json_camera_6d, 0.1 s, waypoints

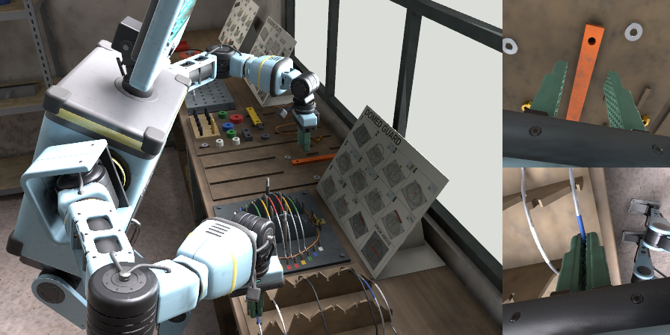R 9 301 1053, 4 85 52, -97 16 -18, 3. L 172 -76 1641, 3 85 52, -23 -50 84, 40. Base. Camera 868, -4 -85 -52
{"right": {"position": [0.009, 0.301, 1.053], "rotation": [0.232, 0.500, -0.834, -0.972, 0.158, -0.176], "gripper": 0.003}, "left": {"position": [0.172, -0.076, 1.641], "rotation": [-0.973, 0.147, -0.178, -0.228, -0.498, 0.836], "gripper": 0.040}, "base": [0.000, 0.000, 0.000]}

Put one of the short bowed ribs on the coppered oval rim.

{"right": {"position": [0.010, 0.302, 1.053], "rotation": [0.237, 0.497, -0.835, -0.970, 0.159, -0.181], "gripper": 0.000}, "left": {"position": [0.173, -0.077, 1.642], "rotation": [-0.973, 0.147, -0.178, -0.228, -0.498, 0.836], "gripper": 0.040}, "base": [0.000, 0.000, 0.000]}
